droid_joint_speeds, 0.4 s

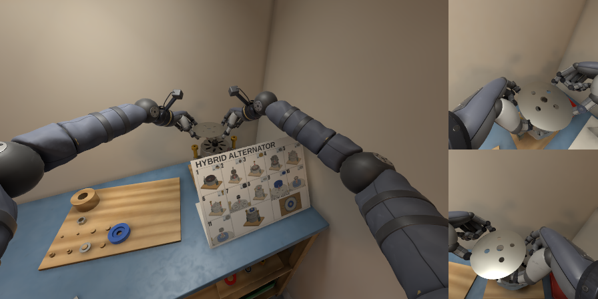R joints 80 23 -67 60 75 -52 45, 753 -69 249, 2 57 -82, 100 -2 2, 45, tips 15 4 124, 15 84 125, 6 44 72, -10 41 65, -21 39 59. L joints 95 22 -101 57 107 -33 42, 756 37 246, 0 -61 -79, -100 2 -2, 39, tips 15 -12 124, 14 -88 125, 6 -44 72, -10 -41 65, -22 -40 58. Torso joints 752. Base. Camera 138 -9 617, 79 -8 -60, -10 -99 0

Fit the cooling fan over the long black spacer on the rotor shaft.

[-0.02, -0.06, 0.08, -0.29, 0.15, 0.03, -0.34, 0.55, 0.000, 0.000, 0.000, 0.000, 0.000, 0.000, 0.000, 0.000, 0.000, 0.000, 0.000, 0.000, 0.000, 0.000, 0.000, -0.11, -0.23, 0.09, -0.34, 0.05, -0.04, -0.16, 0.61, 0.000, 0.000, 0.000, 0.000, 0.000, 0.000, 0.000, 0.000, 0.000, 0.000, 0.000, 0.000, 0.000, 0.000, 0.000, 0.000, 0.000, 0.000, 0.000]
